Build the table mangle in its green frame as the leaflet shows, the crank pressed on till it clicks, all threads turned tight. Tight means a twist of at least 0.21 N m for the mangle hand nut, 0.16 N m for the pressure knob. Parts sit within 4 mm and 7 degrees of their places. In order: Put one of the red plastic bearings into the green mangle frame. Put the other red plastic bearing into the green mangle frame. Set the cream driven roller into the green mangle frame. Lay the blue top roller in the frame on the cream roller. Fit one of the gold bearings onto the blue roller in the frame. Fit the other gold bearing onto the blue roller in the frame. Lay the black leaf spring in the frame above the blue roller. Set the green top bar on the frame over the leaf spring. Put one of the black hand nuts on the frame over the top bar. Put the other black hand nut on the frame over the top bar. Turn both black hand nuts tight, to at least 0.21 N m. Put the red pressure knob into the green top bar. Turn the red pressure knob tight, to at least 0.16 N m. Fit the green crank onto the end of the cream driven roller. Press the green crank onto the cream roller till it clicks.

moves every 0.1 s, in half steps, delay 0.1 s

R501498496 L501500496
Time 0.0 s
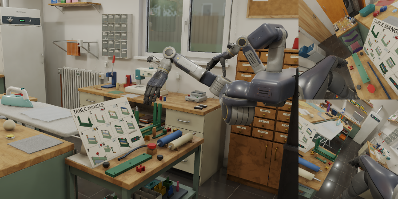C513 R603557697485599498423489563096t515488623i521606624m504606625r487607622l472604602e678571679 L507581617496598518555487582096t515512623i521394624m504394625r487393622l472396602e590561601

Le494508501
Le483520503
Le481528503
hold
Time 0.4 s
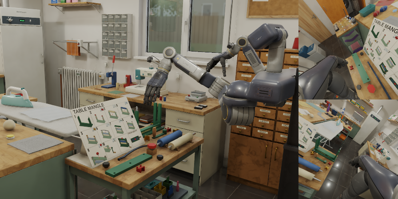C513 R603557697485599498423489563096t515488623i521606624m504606625r487607622l472604602e678571679 L507581617496598517555488582096t515512623i521394624m504394625r487393622l472396602e589563601

L501498496
hold
hold
hold
hold
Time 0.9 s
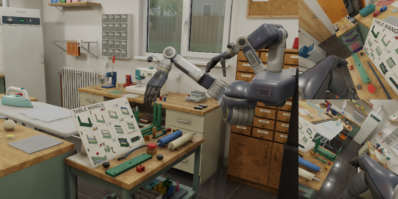C513 R603557697485599498423489563096t515488623i521606624m504606625r487607622l472604602e678571679 L507581617496598517555488582096t515512623i521394624m504394625r487393622l472396602e587565602

B502505508
B506516523
B510530540
B514540553
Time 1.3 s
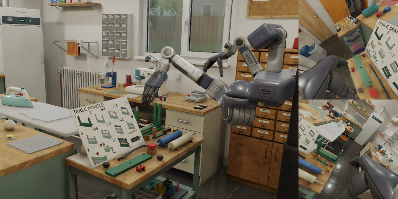C513 R595557695484599497421489560096t515488623i521606624m504606625r487607622l472604602e672571678 L502580610495598517552488585096t515512623i521394624m504394625r487393622l472396602e583565599

B515545561
B515545562
B513541556
B511532544
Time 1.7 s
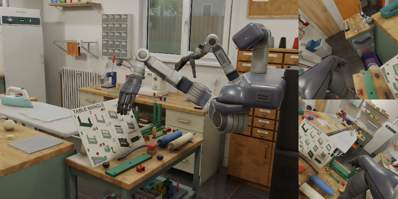C513 R550557671486599495411490544096t515488623i521606624m504606625r487607622l472604602e633570672 L474582571493598516535487593096t515512623i521394624m504394625r487393622l472396602e560565578

B506519528
B503508513
B506507513
B513516527
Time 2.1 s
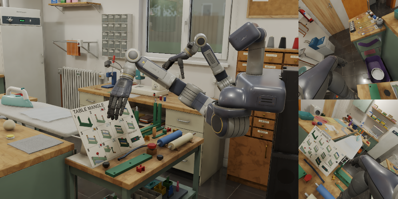C513 R536556660486599494408489537096t515488623i521606624m504606625r487607622l472604602e614571665 L468581555491598516529487595096t515512623i521394624m504394625r487393622l472396602e550565565

B520527545
B525535558
B528538563
B527537561
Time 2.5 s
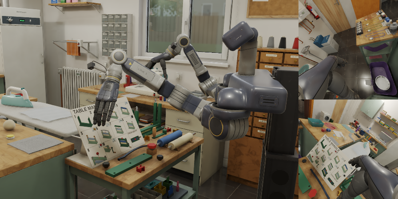C513 R505557641487599491403490524096t515488623i521606624m504606625r487607622l472604602e586570658 L453581527489598514514488598096t515512623i521394624m504394625r487393622l472396602e535565551

B523532552
B517523539
B509512522
hold
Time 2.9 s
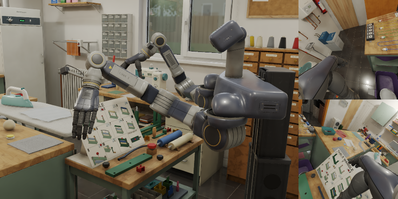C513 R478557616489599490401490510096t515488623i521606624m504606625r487607622l472604602e553571644 L443581495487598513500487599096t515512623i521394624m504394625r487393622l472396602e519565530

hold
hold
hold
hold
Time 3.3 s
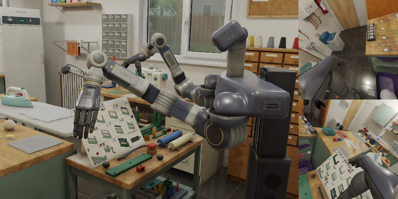C513 R479557617488599489401489510096t515488623i521606624m504606625r487607622l472604602e551571643 L444581497487598512500488599096t515512623i521394624m504394625r487393622l472396602e519565528

hold
hold
hold
hold
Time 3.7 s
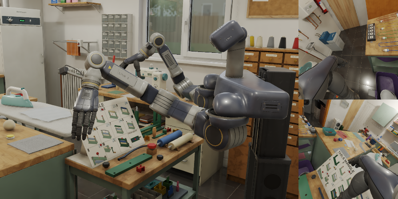C513 R478557616489599490401489509096t515488623i521606624m504606625r487607622l472604602e551571642 L443581495487598512500487599096t515512623i521394624m504394625r487393622l472396602e518565528

hold
hold
Ri501500500r500492501l500499501
Ri502500500m501500500r500462496l502480507
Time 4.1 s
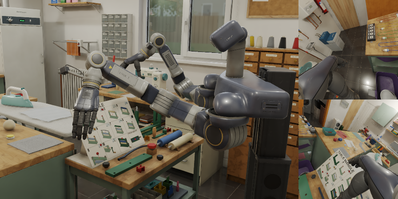C513 R478557616488599490401489510096t515488623i521606624m504606625r487607622l472604602e551571642 L443581496487598512500488599096t515512623i521394624m504394625r487393622l472396602e518565528

Ri502500500m502500500r502437471l505448498
Rm502500500r502446450l507437471
Rr502473451l505458452
Rr501495472
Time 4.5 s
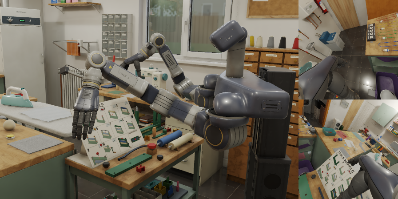C513 R478557616488599490401489510096t515488623i523606624m506606625r489541584l478543590e551571642 L443581496487598512500488599096t515512623i521394624m504394625r487393622l472396602e518565528

Rl500500482
hold
R504516490502496502500t500508501i501489501m500492500r500500499l501500498e512510504 L505502483495508503500
R510546477503488505500t500512501i501485501m500488500 L512504459489520506500
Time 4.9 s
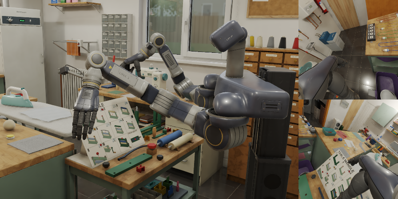C513 R478557616488599490401489509096t515488623i523605624m506606625r490540567l478538561e551571642 L443581495487598512501488599096t515512623i521394624m504394625r487393622l472396602e518565528

R515572468505480507500t500512501i500486500m500488500e534560505 L519506442484530510500
R516586462507476509500t500512500i500489500m500488500e540578502 L520506434480532511500
R517592458506474511500t500513500i500488500m500488500 L518508434480532511500
R515594458507474509500t500513500i500487500m500488500 L518508436480532511500
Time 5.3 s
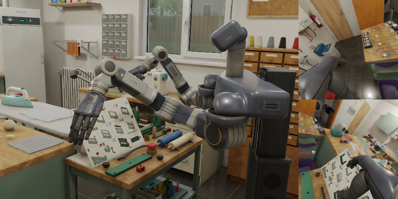C513 R480574609484598492402484494070t515503624i524587625m506590625r490540567l479539560e558582643 L447583483482598503523501597096t515512623i521394624m504394625r487393622l472396602e523573531

R512594459505474507500t500512500i500489500m500488500 L518508434480532511500e525530510
R514594460502472502500t500510500i500495500m500489500 L518508434480532509500
R516594462496472497500t500503500i500497500m500495500 L520508436480532509500
R514594462495470493500t500502500m500497500e524570465 L520508434480532511500
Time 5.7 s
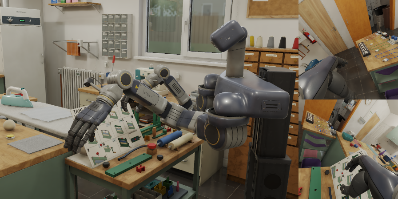C513 R483595601482598490406480473043t515518624i524575625m506576625r490540567l479539560e563603638 L450584469474597495545517588096t515512623i521394624m504394625r487393622l472396602e528580534

R512590463492470489500t500502500i500497500m500498500r500500499e517554468 L518508434480534511500
R510584465488472484500t501512498i499493499m500493498r500500498l500501498e509544471 L518510434480532511500
R509578469487474482500t500503500i500498500m500498500r500500499l500500499 L518510434480532511500
R508572473487474480500t500499500i500502500m500501500 L520510434480532509500
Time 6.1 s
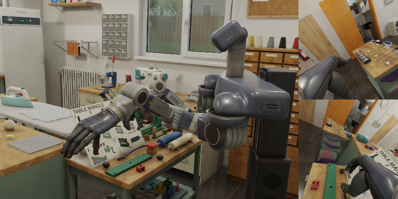C513 R486614593495598481412486455032t516524624i523570625m506571624r490540565l479539559e567617631 L453586455464593489563533571096t515512623i521394624m504394625r487393622l472396602e529582534

R506566473487474478500r500500501l500500501 L520508434480532509500
R506566473487474478500 L518508434482534511500
R506566473487476478500i500501500 L519508432482534511500
R506566473487476478500e479508491 L519508432480532511500
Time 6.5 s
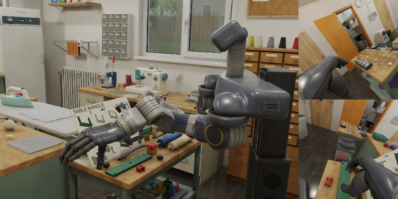C513 R488629587515595472421495439038t515520624i524573625m506573625r490540566l479539560e565622626 L457588441454588486574546548096t515512623i521394624m504394625r487393622l472396602e520583528

R504564474487476480500e477504492 L518508434480532511500
R506562477487478480500 L516506436482534511500
R505546481490484484500 L514504450484526510500
R504520488495492493500 L508502475
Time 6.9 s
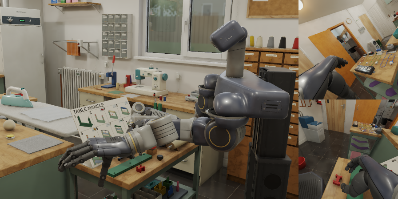C513 R489643582535587467432500427038t515520624i524574625m506573625r490540566l479539560e560624624 L460590427444582486579557522096t515512623i521394624m504394625r487393622l472396602e501585510

hold
hold
hold
hold
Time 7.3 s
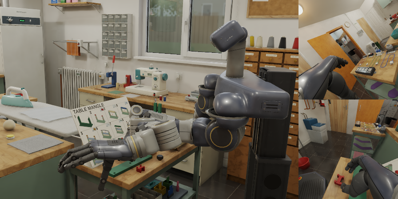C513 R490644581537586466434500425038t515520624i524574625m506573625r490540566l479539560e559624623 L460590425443581486579559519096t515512623i521394624m504394625r487393622l472396602e498585505

L501500496
R501496496 L503500494
hold
hold
